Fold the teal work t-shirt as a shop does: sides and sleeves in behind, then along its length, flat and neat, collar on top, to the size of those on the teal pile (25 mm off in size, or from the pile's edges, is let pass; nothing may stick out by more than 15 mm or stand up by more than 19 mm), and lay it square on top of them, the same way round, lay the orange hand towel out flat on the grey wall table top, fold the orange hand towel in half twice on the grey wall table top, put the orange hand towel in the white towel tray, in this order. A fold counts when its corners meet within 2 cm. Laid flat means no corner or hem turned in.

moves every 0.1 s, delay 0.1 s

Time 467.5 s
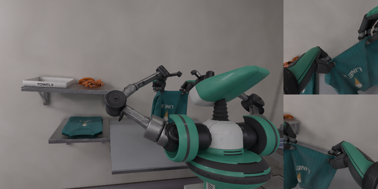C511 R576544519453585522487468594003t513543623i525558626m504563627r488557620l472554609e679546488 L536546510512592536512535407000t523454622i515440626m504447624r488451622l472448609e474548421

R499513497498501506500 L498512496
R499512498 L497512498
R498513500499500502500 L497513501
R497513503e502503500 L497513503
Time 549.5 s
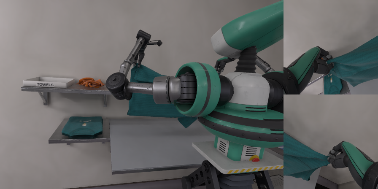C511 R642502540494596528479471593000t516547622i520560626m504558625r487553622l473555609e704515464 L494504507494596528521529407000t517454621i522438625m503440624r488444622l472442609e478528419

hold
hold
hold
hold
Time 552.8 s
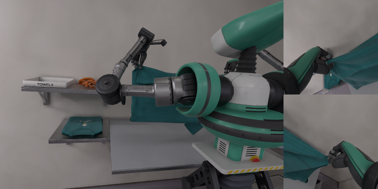C511 R650505519494596529478471593000t516547622i520560626m504558625r487553622l473555609e717516446 L498507485493595529521530407000t516454621i521438625m503440624r488444622l472442609e472529400

hold
hold
hold
hold
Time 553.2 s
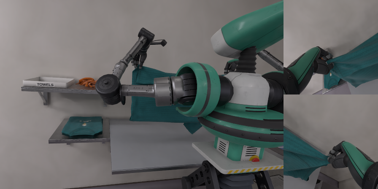C511 R650505519494596528478471593000t516547622i520560626m504558625r487553622l473555609e717516446 L498507485493595529521530407000t516454621i521438625m503440624r488444622l472442609e472529400

hold
hold
hold
hold
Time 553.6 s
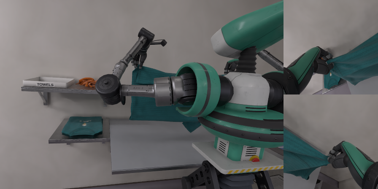C511 R650505519494596528478471593000t516547622i520560626m504558625r487553622l473555609e717516446 L498507485494595529521530407000t516454621i521438625m503440624r488444622l472442609e472529400

hold
hold
hold
hold
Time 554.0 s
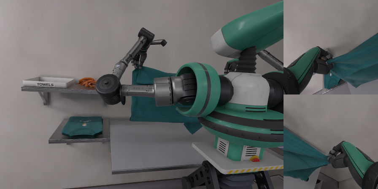C511 R650505519494596528478471593000t516547622i520560626m504558625r487553622l473555609e717516446 L498507485494595529521530407000t516454621i521438625m503440624r488444622l472442609e472529400

hold
hold
hold
hold
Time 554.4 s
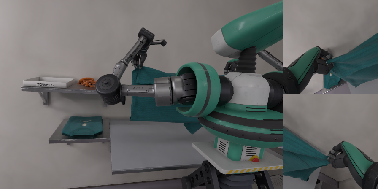C511 R650505519494596528478471593000t516547622i520560626m504558625r487553622l473555609e717516446 L498507485494595529521530407000t516454621i521438625m503440624r488444622l472442609e472529400

hold
hold
hold
hold
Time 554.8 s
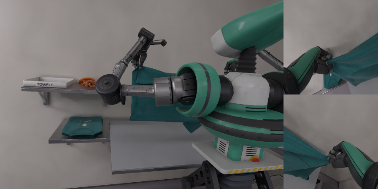C511 R650505519494596528478471593000t516547622i520560626m504558625r487553622l473555609e717516446 L498507485494595529521530407000t516454621i521438625m503440624r488444622l472442609e472529400

hold
hold
hold
hold
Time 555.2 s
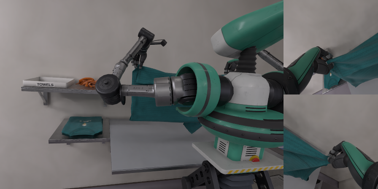C511 R650505519494596528478471593000t516547622i520560626m504558625r487553622l473555609e717516446 L498507485494595529521530407000t516454621i521438625m503440624r488444622l472442609e472529400

hold
hold
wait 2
R501501500 L499502500e499498495
R501504500 L499505500
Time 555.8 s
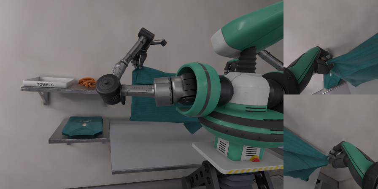C511 R650505519494596528478471593000t516547622i520560626m504558625r487553622l473555609e717516446 L498507485494595529521530407000t516454621i521438625m503440624r488444622l472442609e472529400

R500509501 L499510501
R500514503501500501500 L499514502
R500519505 L499519505
R500523506 L498522506
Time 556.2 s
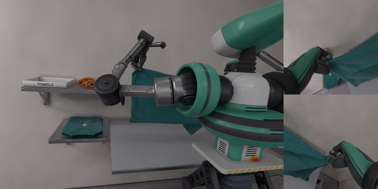C511 R650508519493596529478470593000t516547622i520560626m504558625r487553622l473555609e718517444 L497510485494595529521530407000t516454621i521438625m503440624r488444622l472442609e471529396

R500523508 L498523508
R499523509 L497523509
R498522511 L497522511500499500500
R498521512 L497522512
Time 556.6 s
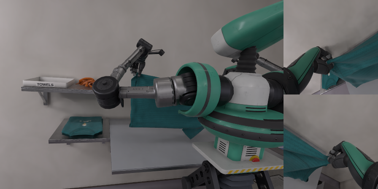C511 R650518523493595529478470593000t516547622i520560626m504558625r487553622l473555609e719518440 L496520489494595529521530407000t516454621i521438625m503440624r488444622l472442609e471531391

R497521514 L497521514
R497521515 L497521516
R497519517 L497520517
R497519518 L496520518
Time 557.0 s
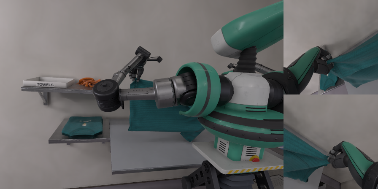C511 R648526528493595529478470593000t516547622i520560626m504558625r487553622l473555609e719519442 L495528494493596529522529407000t516454621i521438625m503440624r488444622l472442609e472534392

R496518519 L496520519
R496519519 L496519520
R496518520 L496518521
R496517521 L496518521
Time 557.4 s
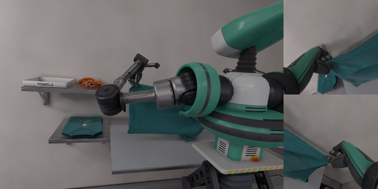C511 R646534536493596529478470593000t516547622i520560626m504558625r487553622l473555609e717522446 L493537502494596529522529407000t516454621i521438625m503440624r488444622l472442609e473539396

R496516521 L496518521
R495516521 L496517521
R495515521e492505513 L495516521
R496515521 L495516521
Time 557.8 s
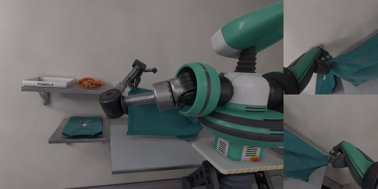C511 R644541545493596529478470593000t516547622i520560626m504558625r487553622l473555609e714525452 L491544510494596529522529407000t516454621i521438625m503440624r488444622l472442609e475544402

R496513521 L496515521
R496514520 L496515520
R496513521 L496515521
R496513521 L496514521
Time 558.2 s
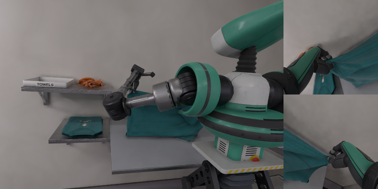C511 R642547553493596529478470593000t516547622i520560626m504558625r487553622l473555609e710527457 L489551519494596529522529407000t516454621i521438625m503440624r488444622l472442609e478547408

R495513521 L496514521
R495512522 L495514521
R495512522 L495514522500500501500
R496511522501501499500 L495513522
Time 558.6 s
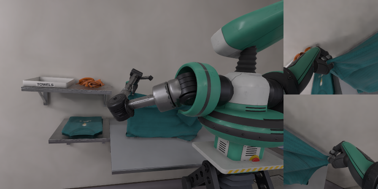C511 R640552562492596528478471593000t516547622i520560626m504558625r487553622l473555609e704530463 L487557528494596529522529407000t516454621i521438625m503440624r488444622l472442609e482550414

R495511523 L496513522
R495511523 L496512522
R495510523e484502514 L496512523
R495510524e483501514 L495512523
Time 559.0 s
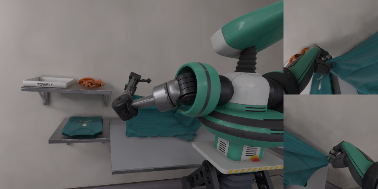C511 R638557572493596529479471593000t516547622i520560626m504558625r487553622l473555609e698533468 L485562537493596528521529407000t516454621i521438625m503440624r488444622l472442609e486551421

R496509524 L495511523
R495509524 L496511523
R495507524 L496510524
R495507523 L496510523
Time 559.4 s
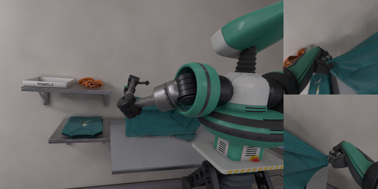C511 R636561581493596529479471593000t516547622i520560626m504558625r487553622l473555609e690534474 L483567546493596528522529407000t516454621i521438625m503440624r488444622l472442609e491551429

R496506521 L496508520
R497504517 L497506516
R498502511 L498503511
R499500506 L499501506
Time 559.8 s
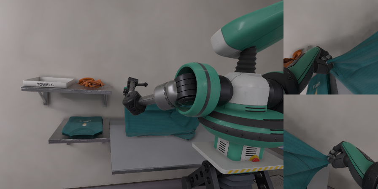C511 R634564590493596528479471593000t516547622i520560626m504558625r487553622l473555609e681534479 L481571555493596528522529407000t516454621i521438625m503440624r488444622l472442609e496549436

R500500502 L499500502
R500499501
hold
hold
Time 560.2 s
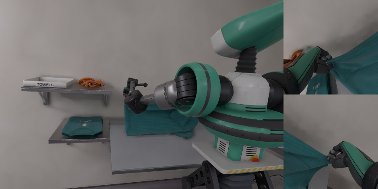C511 R634564592493595529479470593000t516547622i520560626m504558625r487553622l473555609e679534480 L481571557493596529522530407000t516454621i521438625m503440624r488444622l472442609e497548438

hold
hold
hold
hold
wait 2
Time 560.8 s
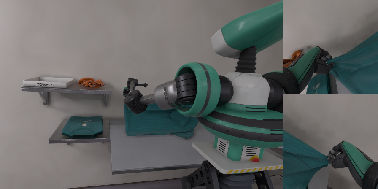C511 R634564592493595529479470593000t516547622i520560626m504558625r487553622l473555609e679534480 L481571557493595529522530407000t516454621i521438625m503440624r488444622l472442609e497548438

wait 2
R501500498 L500500498
R501501496 L501501496
R502504493 L502503493
R502506490 L503504491500501500500
R502509486 L503508487
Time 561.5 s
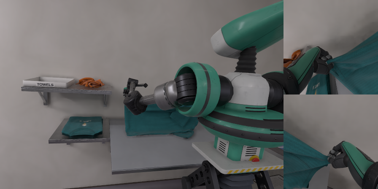C511 R634565591493595529479470593000t516547622i520560626m504558625r487553622l473555609e681535479 L481572556493595529522530407000t516454621i521438625m503440624r488444622l472442609e496549436

R503512484 L503510485
R504514483 L503513483500500499500
R504515482 L503514483
R504516482 L503516482e490508481
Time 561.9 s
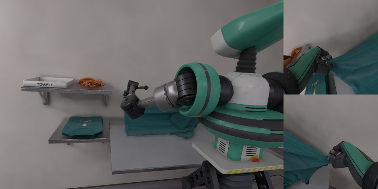C511 R635570585493595529479470593000t516547622i520560626m504558625r487553622l473555609e687538475 L483576550493595529521530407000t516454621i521438625m503440624r488444622l472442609e493554430

R503517482 L503516483
R503517482 L503517483
R503517483 L503518483
R504518483e513501490 L503518483
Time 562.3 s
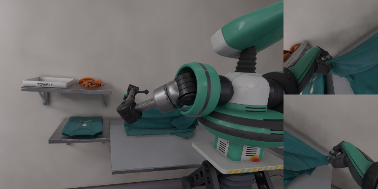C511 R637577578493595530479470593000t516547622i520560626m504558625r487553622l473555609e693540471 L484583543494595529521530407000t516454621i521438625m503440624r488444622l472442609e490557423

R504519483 L503518483
R504518482 L503519483
R504518482 L503518483
R504518482 L503518483
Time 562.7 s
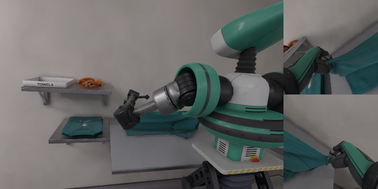C511 R638584571493595529479470593000t516547622i520560626m504558625r487553622l473555609e698541466 L486590536494596529521530407000t516454621i521438625m503440624r488444622l472442609e488561416

R504519482 L503517483
R504518482 L504518483
R503518482 L503518483
R504518482 L503517483
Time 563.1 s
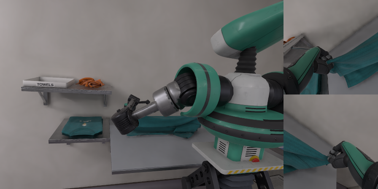C511 R640592564493595529479470593000t516547622i520560626m504558625r487553622l473555609e702543462 L487598530494596529521530407000t516454621i521438625m503440624r488444622l472442609e487563408

R504518482 L503516483501500500500
R504518482501500500500 L503517482e497501482
R503518482 L504517482501500500500e497501483
R504518482 L503517482e498502483
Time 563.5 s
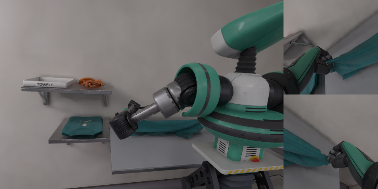C511 R641599557493595530479469593000t516547622i520560626m504558625r487553622l473555609e705544457 L489605523494595530521530407000t516454621i521438625m503440624r488444622l472442609e486565401

R504519482 L503518482501499500500e500504484
R504519482501500501500 L503517483
R504520483 L503517483
R504521483 L503518483
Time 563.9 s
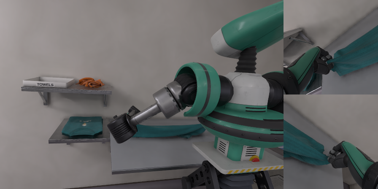C511 R643607550493595531479468592000t516547622i520560626m504558625r487553622l473555609e708545453 L490612516493595531521532408000t516454621i521438625m503440624r488444622l472442609e486566395

R503520483 L503518483
R504520482 L503518483501500501500
R504520482501500500500 L504517482
R504519482 L504516482
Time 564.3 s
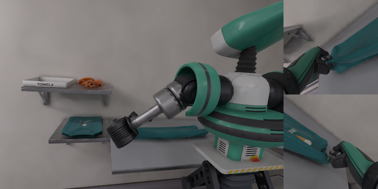C511 R645615543493595531479468592000t516547622i520560626m504558625r487553622l473555609e710547449 L492619509493595532521532408000t516454621i521438625m503440624r488444622l472442609e487567388

R504518482501500500500 L503515482501500500500
R504517481501500500500 L503514481
R504516481501500500500 L503513481501500500500
R503511484 L503509484
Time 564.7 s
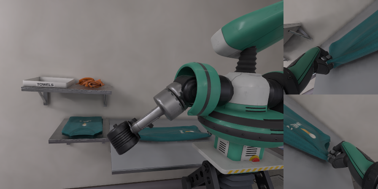C511 R646623536492594533479466592000t516547622i520560626m504558625r487553622l473555609e711549445 L494625502493594533521534408000t516454621i521438625m503440624r488444622l472442609e489569382

R502507487 L503506487
R502503492 L502502492
R502502495 L501501495
R501500498
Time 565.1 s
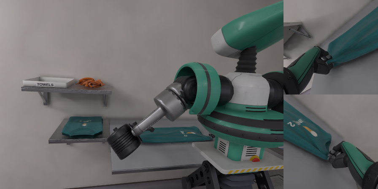C511 R647627531492594533479466592000t516547622i520560626m504558625r487553622l473555609e712549442 L495628497493594534521534408000t516454621i521438625m503440624r488444622l472442609e490570377

L499500499
hold
hold
hold
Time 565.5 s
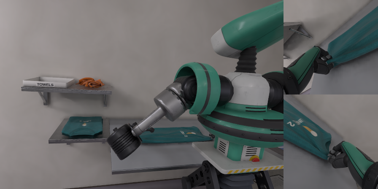C511 R648627530492594533479466592000t516547622i520560626m504558625r487553622l473555609e713549442 L495628496493594533521534408000t516454621i521438625m503440624r488444622l472442609e490570376

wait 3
R500500499t503521489i500482493r500501500l500501500 L501500498500500501500t502480490i500517494m501507498l500499500
R501500497t501508496i500489496m500496498r500503500l500503500 L501501497t501493497i500510497m501503499r500498500l500497500
R501500495499500500500t499488502i501501499m500505500r500511500l500509500 L501501495499500500500t499513502i500499499m501495500r500491500l499490500
R502500493498500500500t499488503i500499500m500502501r500506500l500506500 L501500493498500500500t498514503i499500500m500499500r500495500l500495500
R502501491496500499500t499481503i501506500m500508501r500509500l500507500 L502499491496500499500t498520503i500493501m500493501r500491500l500492500
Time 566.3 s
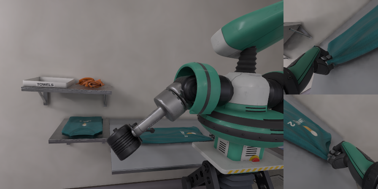C511 R648627529492594533479467592002t516542622i521559625m504559625r487559622l473561609e713548442 L495628495492594533521533408005t516459622i521439625m504438625r488439622l472436609e490570375

R502501488494500499500t499485501i500509500m500507500r500507500l500508500 L503500489494500499500i500493501m500495501
R502499487493500498500t500491500i500507500m500506500 L503499487492500498500t500507500i500495500
R503498486492500498500 L503499486492500498500t500501500l500498500
R503496486491500498500 L503497486492500498500
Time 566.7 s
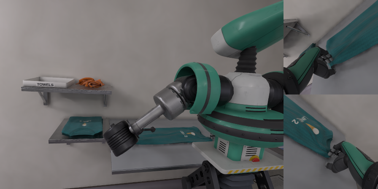C511 R649627524494597525479474594026t515526624i521567625m504567625r487567622l473569609e714546442 L496628490494597524521525406027t515475624i521432625m504433626r488432622l472431609e487566375

R503494486491500499500t500499500i500501500m500501500r500502500l500501500 L503495486491500499500t500501500m500499500r500499500l500498500
R502490487492500499500 L503490487492500499500t500501500e486480502
R503486488494500499500t500498500i500502500m500503500r500503500l500502500 L502485489493500498500t500502500i500498500m500498500r500498500l500498500
R502479492494500499500t500498500i500502500l500503500 L501478492494500498500t500502500m500498500r500497500l500498500
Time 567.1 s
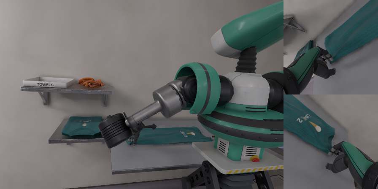C511 R650624518497599514478486597028t515525624i521568625m504568625r487569622l473570609e716540441 L498626484496599514522514404028t515475624i521432625m504432626r487431622l472429609e483559375

R501473495494500499500t500498500i500502500r500502500 L501472496495500499500i500497500l500498500
R500471498495500499500t500497500i500503500m500503500r500503500l500503500 L501471498496500499500t500503500i500497500m500497500r500497500l500497500
R500474499497500499500r500502500 L500474500497500499500
R500483500 L500483500
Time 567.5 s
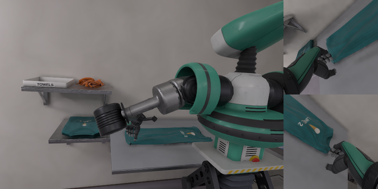C511 R651614516498600507478493597034t515523624i521571625m504571626r487572622l473574609e718534440 L498615482498600507523508403034t515477624i521429625m504429626r487428622l472426609e478550376

R500493500499500500500
L500499500499500500500
hold
hold
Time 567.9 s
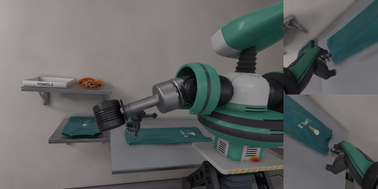C511 R651611515498600506478494597036t515522624i521572625m504572626r487573622l473574609e719532440 L498613481498600506523506403036t515478624i521428625m504428626r487427622l472425609e476547376

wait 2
R498497502500499500500t500499500i500501500r500501500l500501500 L503497502t500501500i500499500r500499500l500499500
R496493505500498500500t500498500i500502500m500502500r500502500l500502500 L506493504t500502500i500498500m500498500r500498500l500498500
R493487509500497500500 L511487508500499499500
R490482512500496500500t500498500i500502500m500502500r500502500l500502500 L516482512500498498500t501502500i500498500r500498500l500498500
